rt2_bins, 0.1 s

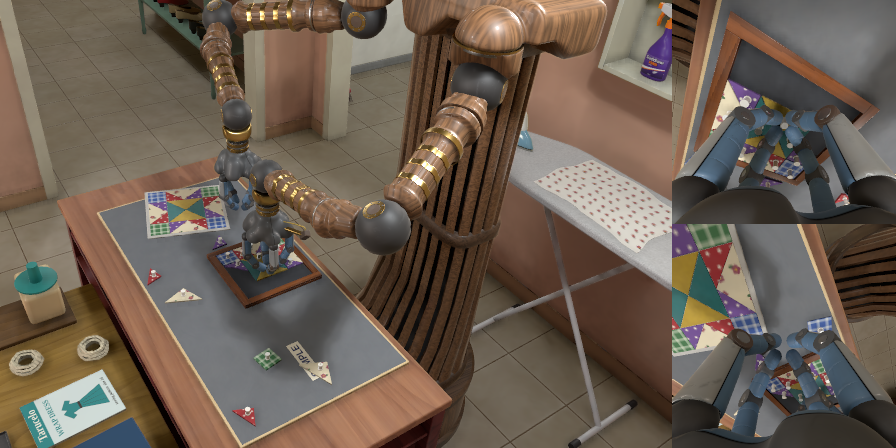R 497 -195 972, 0 0 -100, -30 95 0, 17, tips 0 -19 178, 19 0 179, 0 18 179, -18 0 179. L 521 36 920, 0 1 -100, 22 98 1, 14, tips 0 17 178, 17 0 178, 0 -16 178, -17 0 177. Base. Camera 1103 1229 2078, -44 -66 -61, -86 51 6

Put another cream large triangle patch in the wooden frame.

0 128 128 128 128 128 128 233 128 128 128 128 128 128 128 128 128 128 128 128 128 128 131 128 128 128 234 128 128 128 128 128 128 128 128 128 128 128 128 128 128 128
